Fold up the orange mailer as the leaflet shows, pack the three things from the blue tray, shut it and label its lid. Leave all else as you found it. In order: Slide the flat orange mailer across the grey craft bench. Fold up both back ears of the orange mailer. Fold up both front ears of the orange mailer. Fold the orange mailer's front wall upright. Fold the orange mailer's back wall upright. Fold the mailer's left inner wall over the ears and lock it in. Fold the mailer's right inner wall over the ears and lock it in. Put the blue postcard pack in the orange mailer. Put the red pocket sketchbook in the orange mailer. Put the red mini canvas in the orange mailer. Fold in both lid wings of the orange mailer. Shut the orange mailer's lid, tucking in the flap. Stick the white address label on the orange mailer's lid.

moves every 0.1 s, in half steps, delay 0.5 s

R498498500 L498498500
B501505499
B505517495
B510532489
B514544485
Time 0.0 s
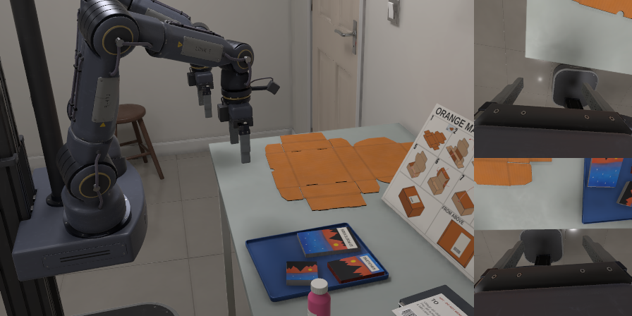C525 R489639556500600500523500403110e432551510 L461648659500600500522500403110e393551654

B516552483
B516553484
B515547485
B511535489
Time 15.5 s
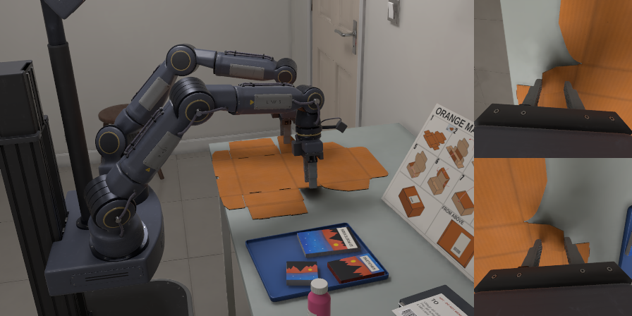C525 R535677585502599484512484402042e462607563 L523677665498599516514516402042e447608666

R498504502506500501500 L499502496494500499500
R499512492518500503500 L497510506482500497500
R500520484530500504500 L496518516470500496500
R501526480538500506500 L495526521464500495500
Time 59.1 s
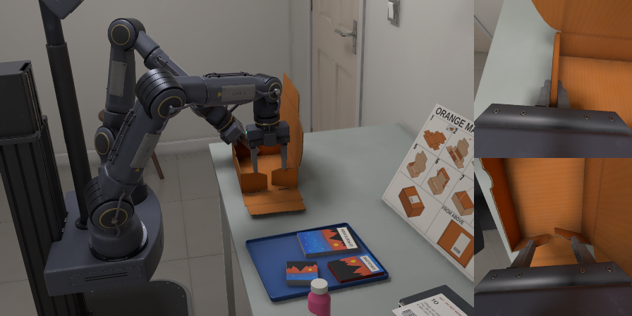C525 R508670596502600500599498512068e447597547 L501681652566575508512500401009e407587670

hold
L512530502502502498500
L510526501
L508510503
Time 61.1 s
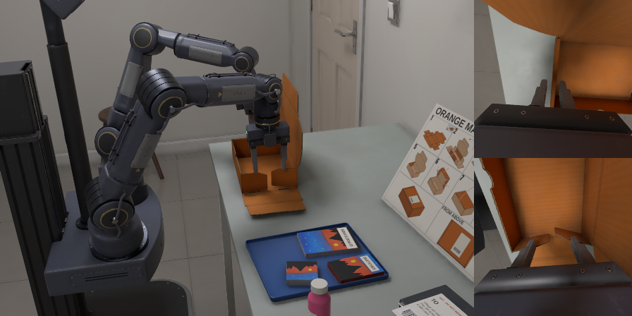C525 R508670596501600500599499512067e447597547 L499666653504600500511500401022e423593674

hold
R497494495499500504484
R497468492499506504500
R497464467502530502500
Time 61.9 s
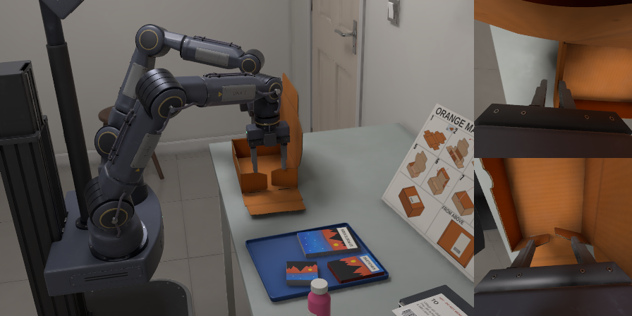C525 R507670595500600500599500512070e447597547 L500669655501600499511498401022e425594675

R495498422506572503500
R495510424503570505500
R497524427501570504500
R494536428499570504500
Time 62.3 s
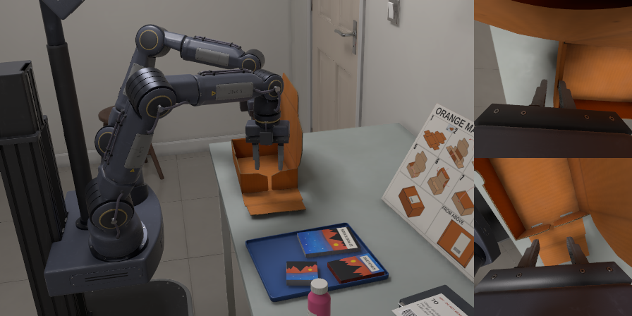C525 R507665586499600502599501485051e441595543 L500669655501600499511498401022e425594675

R495542426499572506500
R494544430499570506500
R494546432497568504500
R496550457496544501500
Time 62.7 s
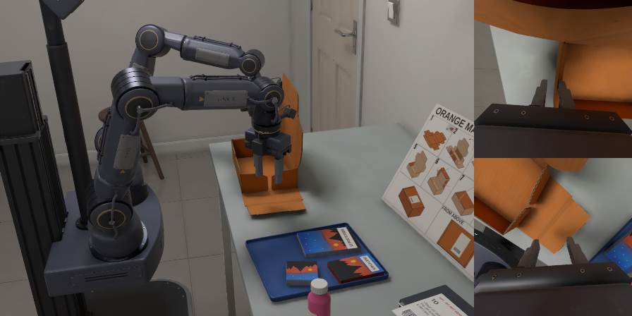C525 R506665568499600507573505432051e434593537 L500669655501600499511499401022e425594675

R498552484494516501500
R500542500
R499528504496498499500
R499512510
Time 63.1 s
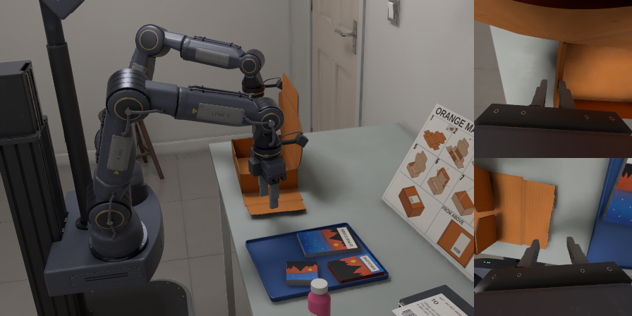C525 R505673553499600507529507405051e432592535 L500669655501600499511499401022e425594675

R498504516500500500500
R499496518512500502500
R498492516524500502500
R497488518532500503500
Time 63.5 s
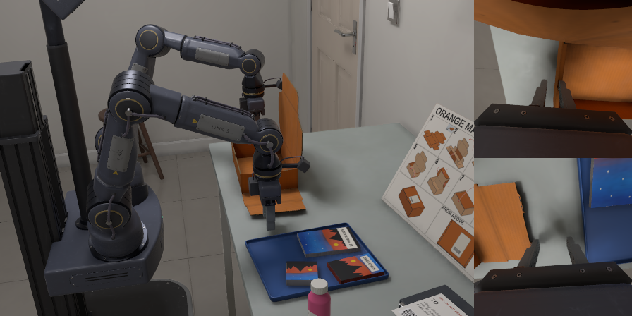C525 R505683547499600504510504401051e434593534 L500669655501600499511499401022e425594675

R498482524538498502500
R499464546553494486500
R498442570565494469500
R497434589564492463500
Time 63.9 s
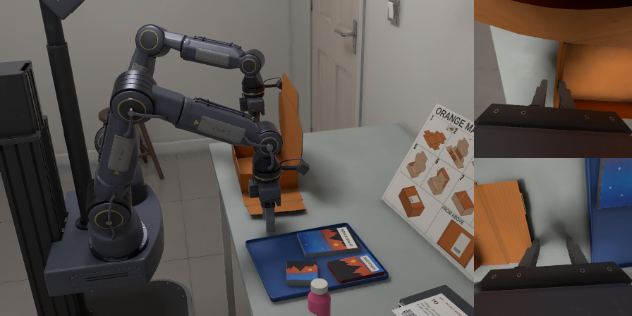C525 R504685549499600504510504401050e435594535 L500669655501600499511499401022e425594675

R499440589550490465500
R499452589533490467500
R499462591525492469500
R494478592515496482500
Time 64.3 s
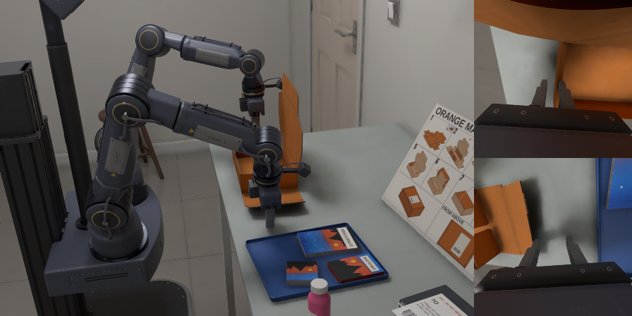C525 R504681552501594533512533406048e432594531 L500669655501600499511499401021e425594675

R493494588
R497510572496500499500
R505522551488504498500
R504524543478510499500
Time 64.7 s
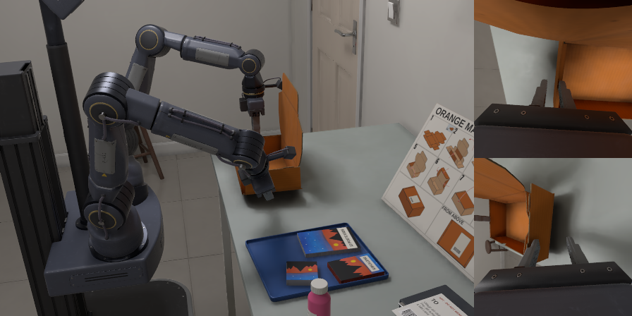C525 R504668570519573566530559425051e422592528 L500669655501600499511499401022e425594675

R499518536472514498500
R497512522470514496500
R497510510468514495500
R497508504468514497500
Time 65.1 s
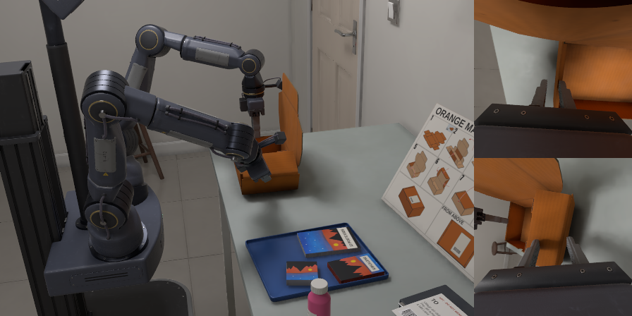C525 R503666588524567570536561429051e421591530 L500669655501600499511499401022e425594675

R497508504466516497500
R497508504466516497500
R496510501466516497500
R498512500468516497500
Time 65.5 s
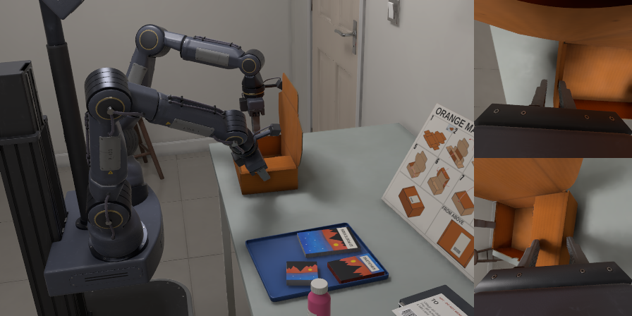C525 R503670595531578555530546417051e422590532 L500669655501600499511499401022e425594675

R498514500468514497500
R501524496475512494500
R505534493483508489500
R514534486495506481500
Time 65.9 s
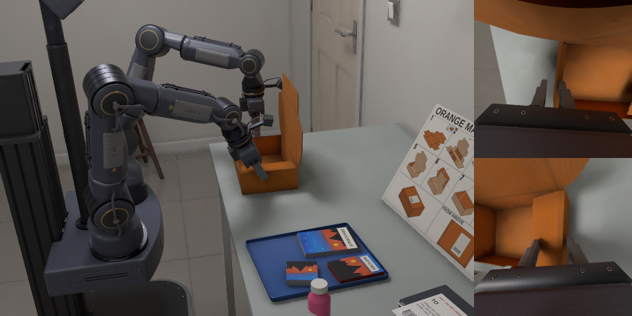C525 R502671596538587531522525406051e422589536 L500669655501600499511499401022e425594675

R525526481500502472500
R527520480503502466500
R525516483503500466500
R515510492501500478500
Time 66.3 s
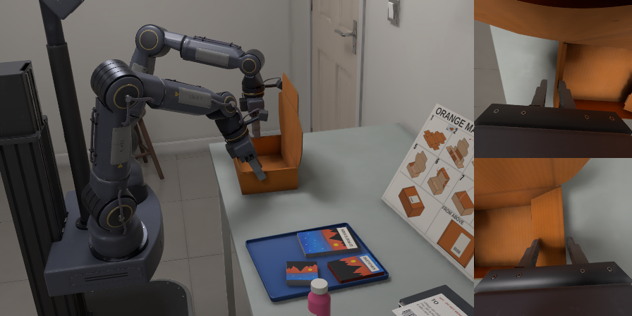C525 R502674596543590509513504401051e425589542 L500669655501600499511498401022e425594675

R507504497
hold
hold
R502500498500500500494
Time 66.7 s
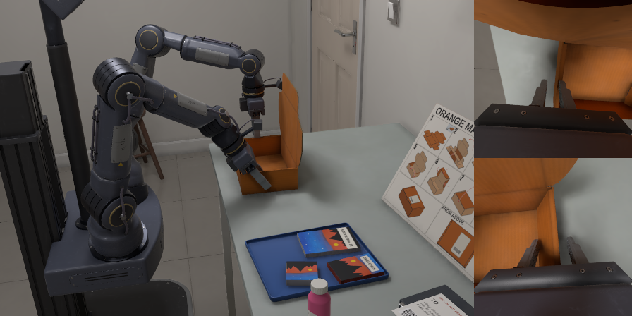C525 R506680593559581506510500401051e425588544 L500669655501600499511498401022e425594675

hold
hold
hold
R500500498500500500494
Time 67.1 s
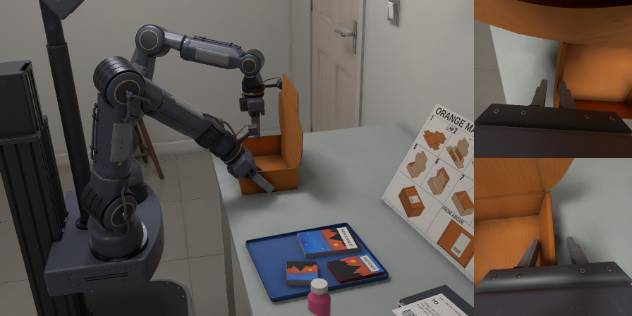C525 R508681592566575507511500401051e425588546 L500669655501600499511498401022e425594675

hold
R501500496498502500494
hold
R501500494498502500494
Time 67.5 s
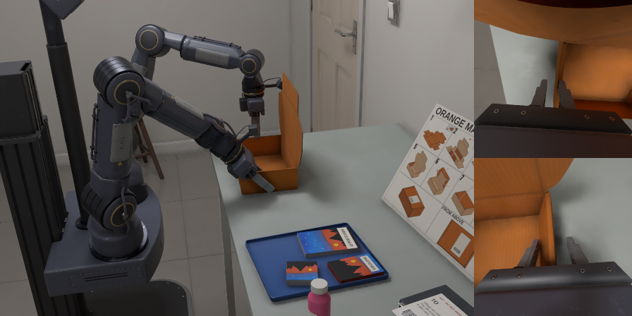C525 R508681592566575508511500401046e425588545 L500669655501600499511498401022e425594675

hold
R501500490498502500494
hold
R501500490498502500494
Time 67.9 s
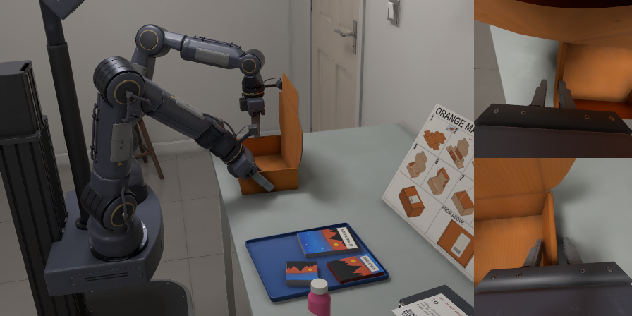C525 R508681593566575508511501401037e425588546 L500669655501600498511498401022e425594675

hold
R502502488498502500494
hold
hold
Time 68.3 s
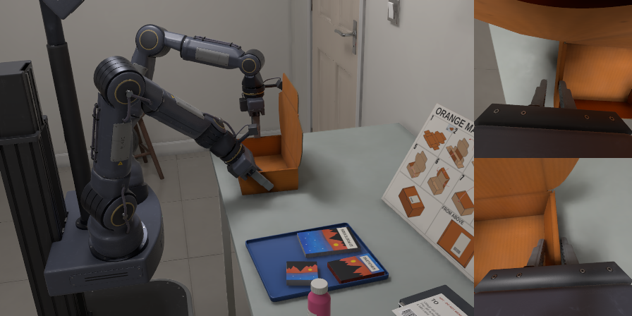C525 R508681593566574508511501401030e425588546 L500669655501600498511498401023e425594675

hold
R504506488496502501494
R506516489
R510524489
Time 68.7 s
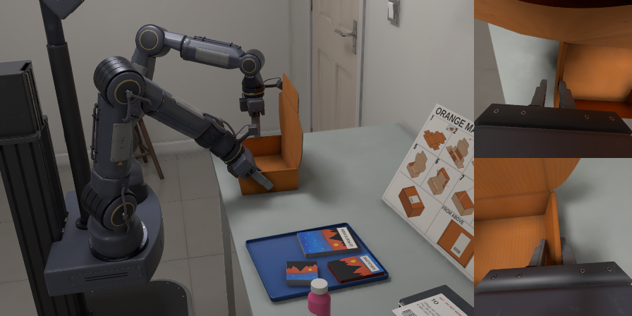C525 R507681594566574509512502401025e425588545 L500669655502600498511498401023e425594675

R514534490
R514538488
R514538488
hold
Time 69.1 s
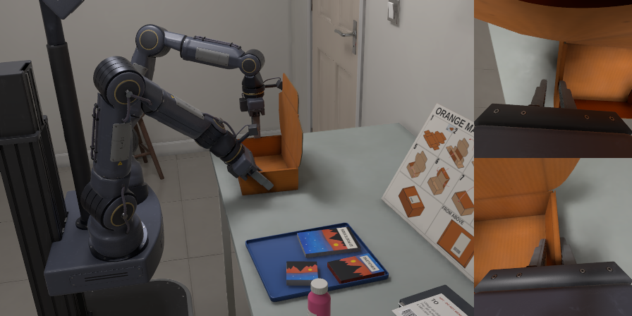C525 R508681594566575509512502401024e425588545 L500669655502600498511498401023e425594675

L497528504
hold
R512524486496502499490
R507506481
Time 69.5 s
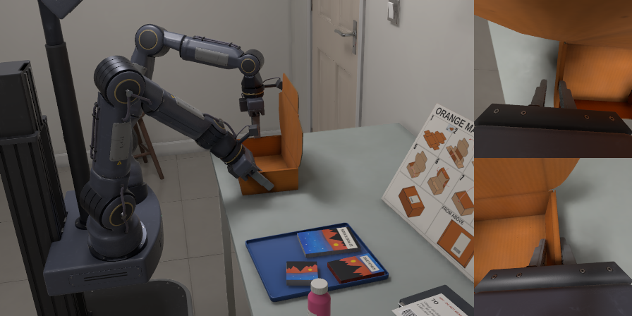C525 R508681594566574510512502401025e426588546 L500669655502600498511498401023e426594675

R505496479
R505496479
R505496482497500495490
R504498486497502495490
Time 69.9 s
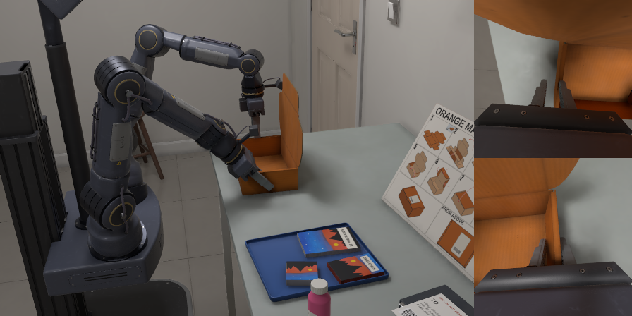C525 R508681594566575510512502401024e426588546 L500669655502600498511498401023e426594675

R504498488497502495491
R504498488497500495492
R501498490496500497493
R501500490498500498494
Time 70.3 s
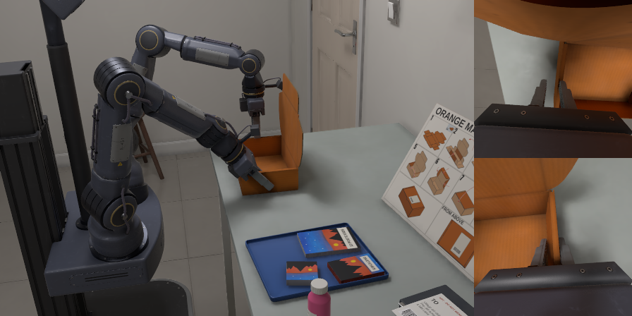C525 R508681593565576509512502401020e425588545 L500669654501600497511497401023e425595675

R501500492498500498495
R501500494498500498495
R501500494498500498495
R503504494498500498497
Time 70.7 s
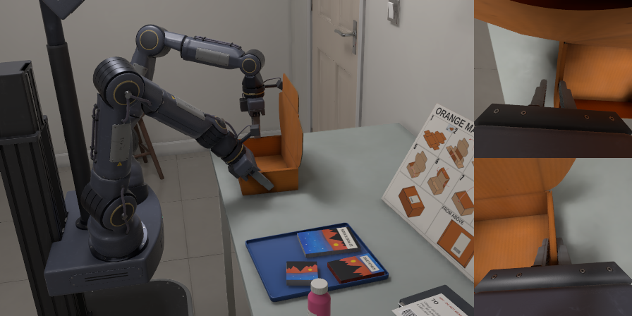C525 R508681592565575509512501401013e425588545 L500669654501600498511498401023e425595675

R507514497
R508524499
R510534501
R512534502500502498505
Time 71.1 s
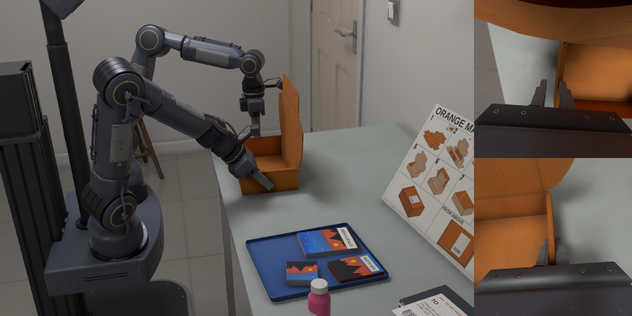C525 R508681591565576508512501401009e425588544 L500669654501600498511498401023e425594675

R512532500
R512530500
hold
hold
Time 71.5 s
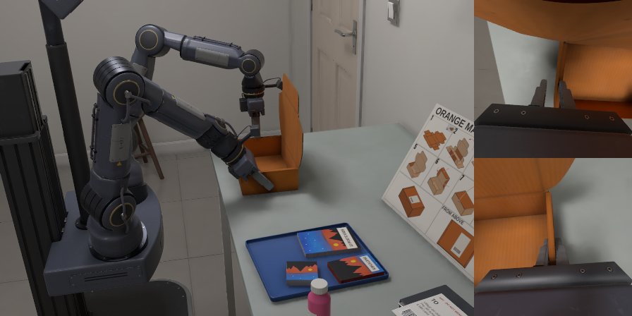C525 R508681591565575508512500401009e426588545 L500669654502600498511498401023e426594675

R512530500499500496515
hold
hold
hold
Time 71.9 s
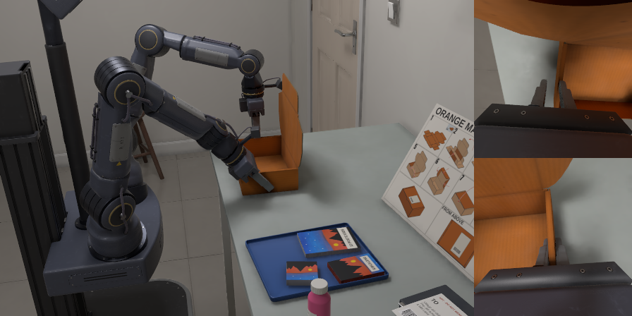C525 R508682591565576508511501401009e426588546 L500669654502600498511498401023e426594675

R508518497
R501498496
R497482493495502503500
R499472494494502513500e495502477
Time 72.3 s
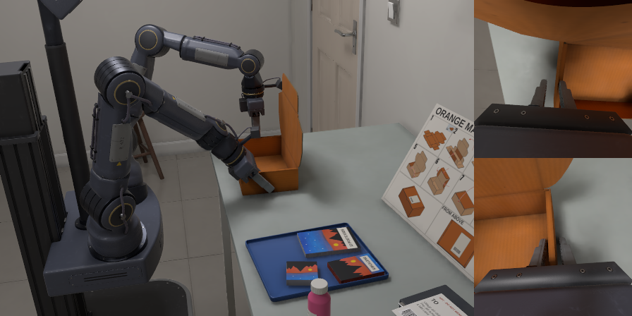C525 R508682592565576509511502401024e426588546 L500669654502600498511498401023e426595675

R498466498494500525500e508504475
R496466499497500536500
R491462503495500546500
R489458504494500556500 L497516506
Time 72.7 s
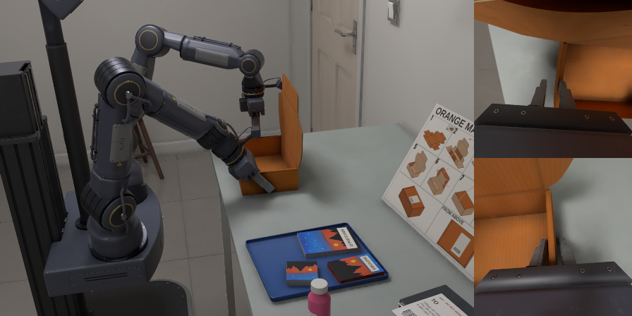C525 R508682592564576509512502401024e426588545 L500669654502600498511498401023e425595675

R487454504495498560500 L498484502
R490456484496498554500 L497460506504508501500
R497470437497498534500 L493454523499530496500
R508484394497498518500 L485468544495550495500
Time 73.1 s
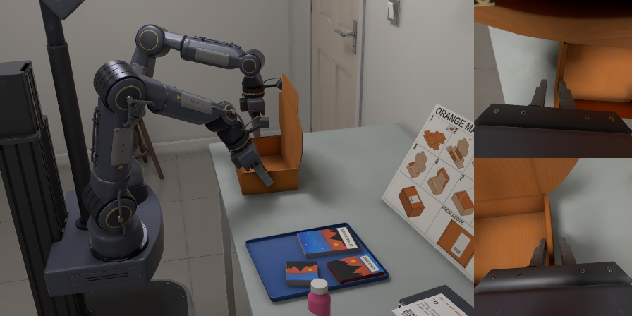C525 R507677590552585505511499401024e427589541 L500669654501600498511498401023e425594675

R516490377499498508500 L484478554493558493500
R534492392499498506500 L486478553493558493500
R567492419 L486478555495558493500
R596494450497498504500 L486480553495558495500
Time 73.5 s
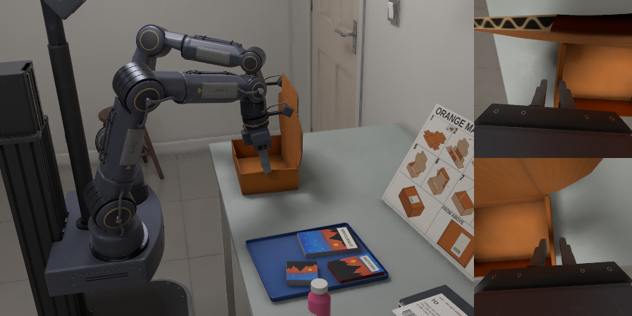C525 R505667590511599501511500401024e436592544 L500666655500600499509499400022e425594675

R611494472498498502500 L486482553493556495500
R599496484 L486480553493556495500
R558498492 L484478554493558493500
L482478552493558495500
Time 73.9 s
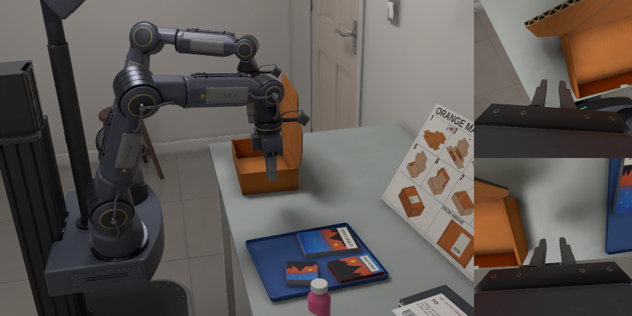C525 R509663567501600501513501401024e436593539 L498659665504600494471495404022e418593681

L482476554493558493500
L484478552493558493500
L484480552495558495500
L487484545495548495500
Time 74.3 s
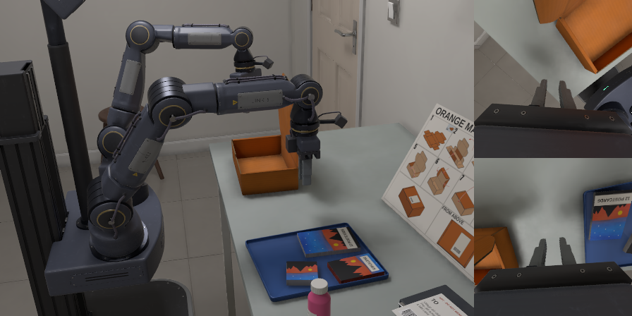C525 R530662559499600500514500401024e454602543 L495655676504599487435493424022e414593686

L493490523496526497500
hold
L498500498502502500500
hold
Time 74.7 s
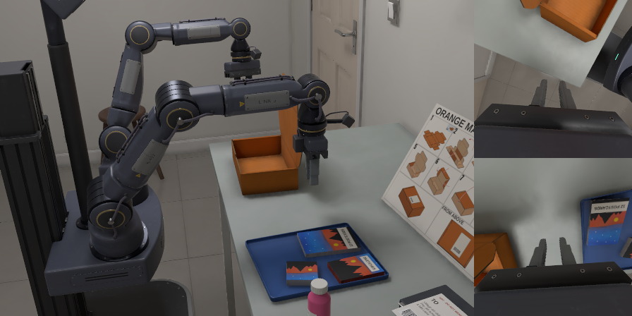C525 R533662559500600500514500401024e456603544 L492651686502598481412493454022e413595691

hold
hold
hold
R496498499
